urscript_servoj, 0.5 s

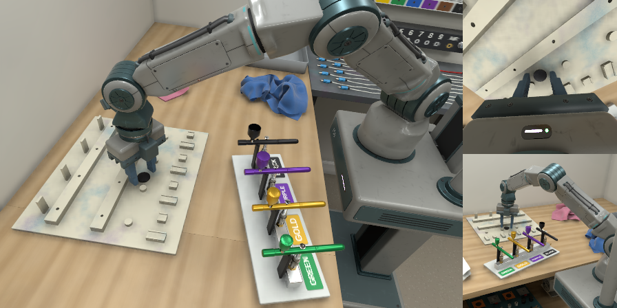R joints -37 54 -28 72 26 60 36, 650 233 829, 1 -1 -100, -49 -87 0, 41. Torso joints 450. Base. Camera 441 654 1341, 3 -72 -70, -99 -13 9
servoj([-0.6489, 0.9445, -0.4919, 1.2540, 0.4484, 1.0464, 0.6233])
rq_move(160)
set_torso([0.450])
set_base([0.000, 0.000, 0.0000])

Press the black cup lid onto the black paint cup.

servoj([-0.6459, 0.9530, -0.4873, 1.2564, 0.4509, 1.0337, 0.6206])
rq_move(253)
set_base([0.000, 0.000, -0.0004])
